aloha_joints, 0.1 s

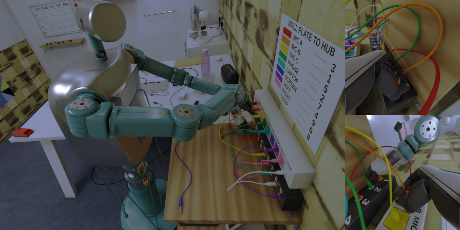R joints 80 -1 -87 53 66 -38 -46, 638 89 166, 64 -9 -76, -1 99 -13, 0, tips 20 41 106, 19 50 107, 7 45 64. L joints 52 22 -57 58 73 -37 -92, 635 140 25, 64 9 -77, 1 99 12, 0, tips 19 -38 104, 20 -53 106, 7 -44 64. Torso joints 353. Base. Camera 406 -685 778, -16 78 -60, 99 8 -15
[0.907, 0.384, -0.991, 1.007, 1.274, -0.637, -1.610, 0.00, 0.019, -0.038, 0.104, 0.020, -0.053, 0.106, 0.007, -0.044, 0.064, 1.402, -0.023, -1.524, 0.926, 1.147, -0.657, -0.808, 0.00, 0.020, 0.041, 0.106, 0.019, 0.050, 0.107, 0.007, 0.045, 0.064, 0.353, 0.000, 0.000, 0.000]

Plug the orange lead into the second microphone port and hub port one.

[0.909, 0.388, -0.990, 1.014, 1.270, -0.639, -1.601, 0.05, 0.018, -0.031, 0.107, 0.018, -0.063, 0.108, 0.006, -0.045, 0.072, 1.410, -0.019, -1.523, 0.947, 1.140, -0.669, -0.788, 0.03, 0.017, 0.031, 0.107, 0.017, 0.063, 0.108, 0.007, 0.044, 0.071, 0.354, 0.000, 0.000, 0.000]
